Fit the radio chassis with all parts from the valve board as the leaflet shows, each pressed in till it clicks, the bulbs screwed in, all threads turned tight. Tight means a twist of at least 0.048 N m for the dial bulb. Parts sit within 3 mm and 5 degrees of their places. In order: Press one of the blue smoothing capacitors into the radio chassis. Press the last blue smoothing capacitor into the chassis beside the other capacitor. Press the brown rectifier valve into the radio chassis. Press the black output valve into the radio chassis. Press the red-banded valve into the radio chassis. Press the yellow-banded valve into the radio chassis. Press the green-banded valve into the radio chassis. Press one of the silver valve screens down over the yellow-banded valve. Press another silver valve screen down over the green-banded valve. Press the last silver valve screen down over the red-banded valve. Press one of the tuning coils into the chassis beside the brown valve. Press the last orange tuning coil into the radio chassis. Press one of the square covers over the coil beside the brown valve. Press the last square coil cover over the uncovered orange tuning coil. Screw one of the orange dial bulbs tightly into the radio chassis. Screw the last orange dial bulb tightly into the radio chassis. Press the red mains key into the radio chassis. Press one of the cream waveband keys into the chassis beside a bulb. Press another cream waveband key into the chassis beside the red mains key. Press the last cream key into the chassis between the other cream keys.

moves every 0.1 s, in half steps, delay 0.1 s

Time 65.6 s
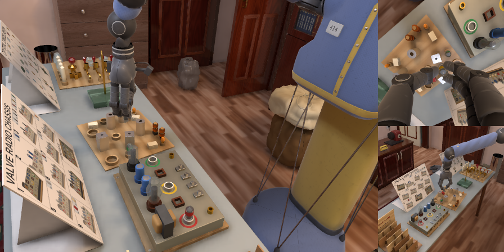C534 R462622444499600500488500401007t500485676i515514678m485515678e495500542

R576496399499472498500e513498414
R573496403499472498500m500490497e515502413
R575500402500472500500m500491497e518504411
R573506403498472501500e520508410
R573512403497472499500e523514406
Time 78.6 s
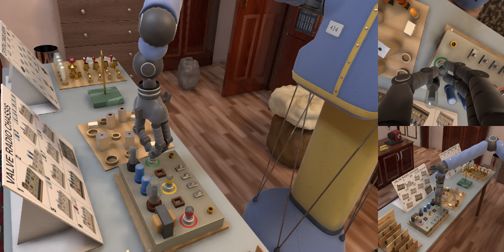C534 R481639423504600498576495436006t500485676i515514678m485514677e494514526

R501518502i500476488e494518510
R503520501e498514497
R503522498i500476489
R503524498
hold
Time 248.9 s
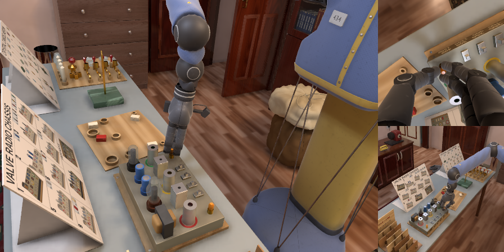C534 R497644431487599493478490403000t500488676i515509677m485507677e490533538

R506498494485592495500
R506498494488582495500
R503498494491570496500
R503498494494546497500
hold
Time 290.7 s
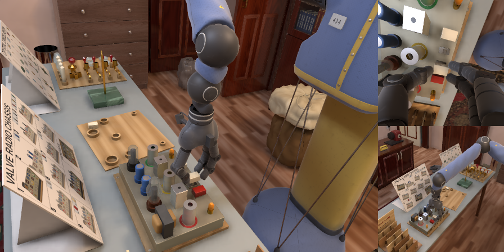C534 R513639398500600500579500561029t500472676i515525678m485522678e503508497

hold
hold
R500502500502502499500
R499506503504502495500
R501506502
R502504499
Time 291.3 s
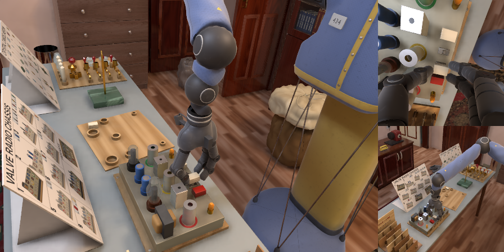C534 R512641399502600502580497560030t500472676i515525678m485522678e503510496

R503502498
R503504498
R503506501
R503506501
hold
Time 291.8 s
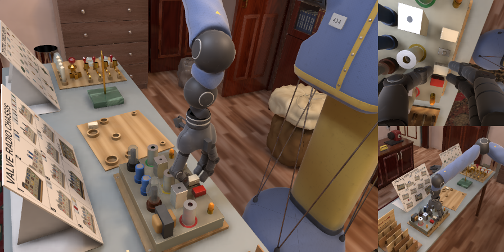C534 R512642399502600502580497560030t500472676i515525678m485522678e503511496

hold
hold
R502504499t500510497i500491497m500492498
R503510501t500518494i500486495m500487496
R504512500t500522492i500483494m500484494
R503512501m500484494
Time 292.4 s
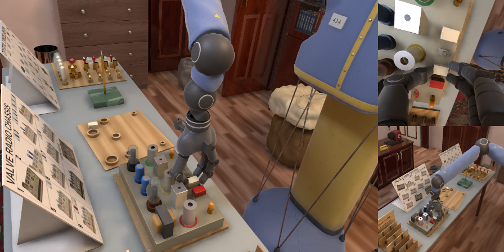C534 R512644398502600502580497560027t500473676i515524677m485522678e503512496

R503514501t500524491i500481494m500481493
R503516501t500527489i500479493m500479492
R503516501t500530487i500477492m500477491
R503514501
R504506500
R504500500
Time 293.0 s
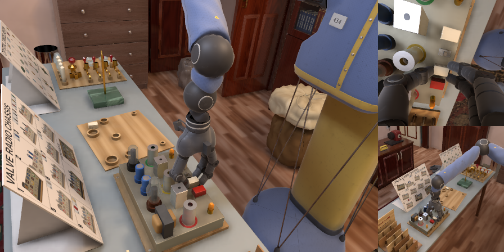C534 R512645398502600501580497560026t500474675i515523677m485522677e503513496

R504494500
R503490501
R504490500t500527489i500478492m500478492
Rt500528488m500478491
Rt500530487i500477491m500477491
hold
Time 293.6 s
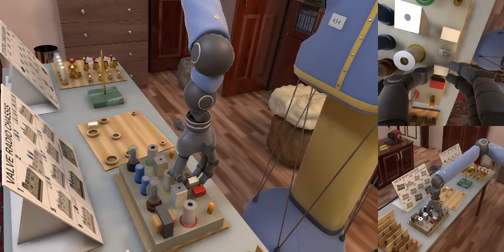C534 R512644398502600502580497560026t500474676i515523678m485522678e503512496

Rt500523491i500482493m500482493
Rt500508497i500494498m500494498
Rt500499500i500501500m500501500
Rt500498500i500502500m500502500
Rt500498500i500503500m500503500
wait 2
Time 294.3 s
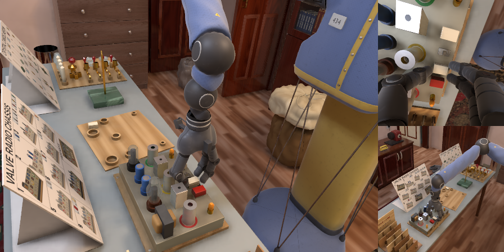C534 R513643398502600501580497560033t500470676i515526678m485524678e503512496

hold
R503496501
R503486501
R503472501
R501456502501502502500i500501500m500503500
R496444505501508502500i500502500m500504500e503466510
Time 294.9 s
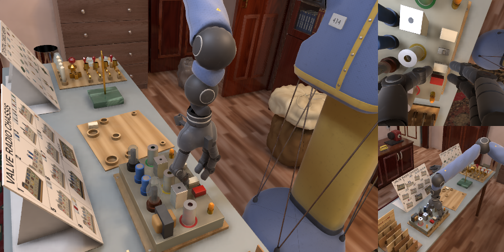C534 R513638399502600502580498560034t500470676i515527678m485526678e503508497

R479444519500524500500
R462452534502542499500
R450466542500556500500
R446480547500562500500t500500501
R445488550500564500500
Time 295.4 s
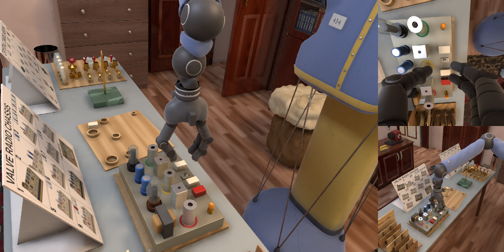C534 R503627407502600500596498528037t500470676i515529678m485529678e500504507

R444490548501564502500e481508552
R447496549503562501500e492486542
R447498549501564502500e492490542
R445498550501564502500e485510550
R444500551500564500500e485524550
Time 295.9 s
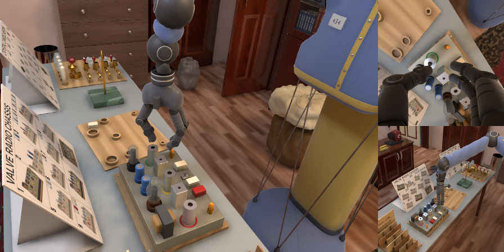C534 R486626422502600499592498461037t500470677i515529678m485529678e495505526

R445504550500564500500e486526547
R444504551501564502500e488522544
R444502548501564502500e494496533
R447508549501564502500e496500532
R444504548501564502500e493514536
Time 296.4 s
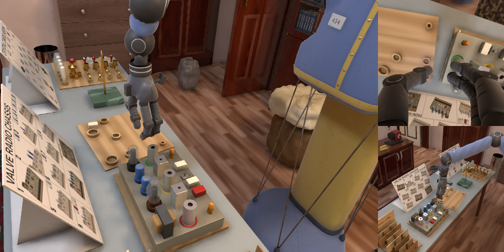C534 R469628437501600499551499414037t500470677i515529678m485529678e492507538

R446506547500562500500e491528537
R441506550501564502500e491528537
R445510550501564502500e493530532
R447510549501564502500e496512525
R449508548502562499500e498500517
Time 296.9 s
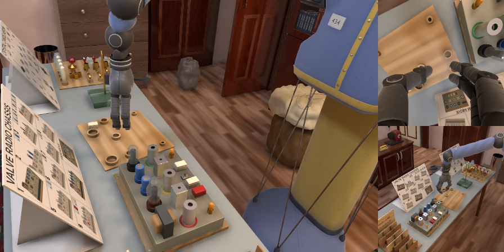C534 R453632451500600499492499400037t500470677i515529678m485529678e491512549

R444506548500562500500e498510520
R444510551501564502500e495526524
R444512551501564502500e496532521
R444512548501564502500e496532516
R447518549503564501500e495538515
